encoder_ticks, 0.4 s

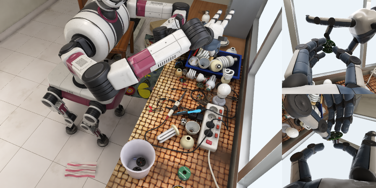R joints 152 38 91 79 130 54 137, 780 -57 360, 35 79 -50, -8 55 83, 23, tips 0 -21 129, 23 97 134, 0 19 131, -23 99 132. L joints 124 18 98 116 -20 82 -13, 737 -44 357, 91 -21 37, -18 -98 -12, 25, tips 0 18 144, 23 -16 145, 0 -24 147, -23 -16 145. Torso joints 16. Camera 750 -806 844, -24 60 -76, 93 37 0
3780,2476,3085,2944,3532,2660,3610,23,0,-21,129,23,97,134,0,19,131,-23,99,132,3464,2255,3168,3369,1822,2983,1902,25,0,18,144,23,-16,145,0,-24,147,-23,-16,145,16

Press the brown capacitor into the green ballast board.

3784,2484,3082,2964,3528,2652,3621,23,0,-21,129,23,102,129,0,19,131,-23,103,129,3464,2255,3169,3368,1822,2983,1901,10,0,14,142,23,-16,145,0,-17,145,-23,-17,145,16
